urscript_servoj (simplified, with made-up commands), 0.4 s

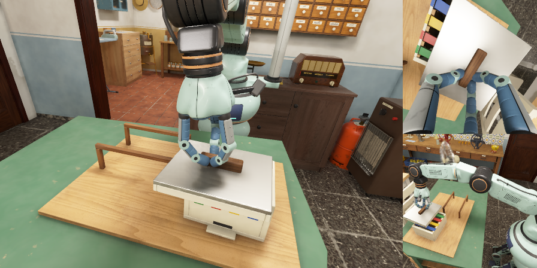R joints 6 62 33 10 80 3, 697 -27 175, 2 17 -99, 98 -17 -1, 14, tips 0 -20 147, 9 9 144, -8 9 143. Torso joints 311. Base. Camera 1016 -17 391, -88 -9 -47, -14 99 7
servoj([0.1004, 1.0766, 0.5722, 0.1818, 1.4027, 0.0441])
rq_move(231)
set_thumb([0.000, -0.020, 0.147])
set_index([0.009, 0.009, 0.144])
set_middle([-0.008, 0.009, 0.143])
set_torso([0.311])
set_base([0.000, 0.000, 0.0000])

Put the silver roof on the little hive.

servoj([0.0950, 1.0061, 0.7375, 0.2173, 1.3881, 0.0242])
rq_move(255)
set_thumb([0.000, -0.007, 0.141])
set_index([0.007, 0.001, 0.141])
set_middle([-0.006, -0.001, 0.140])
